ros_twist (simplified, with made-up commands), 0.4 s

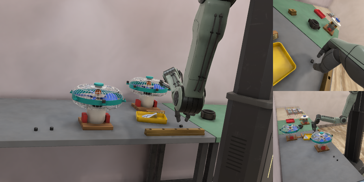R 372 -433 52, 0 0 -100, -38 -92 0, 16, tips 20 32 149, 20 81 150, 8 52 89, -13 49 80. Base. Camera -369 885 466, 62 -76 -20, -75 -65 12

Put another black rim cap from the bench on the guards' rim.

twist: {linear: {x: 0.000, y: -0.007, z: 0.003}, angular: {x: 0.11, y: -0.26, z: 0.49}}
gripper: {position: 0.013}
thumb: {thumb_x: 0.001, thumb_y: 0.002, thumb_z: 0.000}
index: {index_x: 0.000, index_y: -0.005, index_z: 0.000}
middle: {middle_x: 0.000, middle_y: 0.000, middle_z: 0.003}
ring: {ring_x: 0.000, ring_y: -0.002, ring_z: 0.000}
cmd_vel: {linear: {x: 0.000, y: 0.000}, angular: {z: 0.000}}
